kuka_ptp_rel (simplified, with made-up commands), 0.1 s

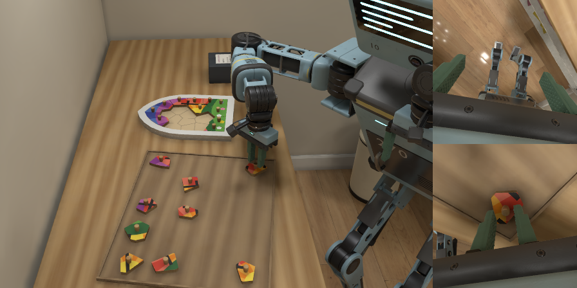R joints 119 81 -85 139 -89 92 57, 347 -330 47, 0 0 -100, 2 -100 0, 27. L joints 139 27 -61 114 -58 115 -81, 350 107 289, 0 0 -100, 0 -100 0, 110. Torso joints 335. Base. Camera 1142 413 915, -52 -61 -60, -75 66 -1

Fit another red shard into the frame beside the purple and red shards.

R: PTP_REL {A1 -0.57, A2 0.07, A3 -0.34, A4 0.05, A5 -0.74, A6 -0.52, A7 -0.02}
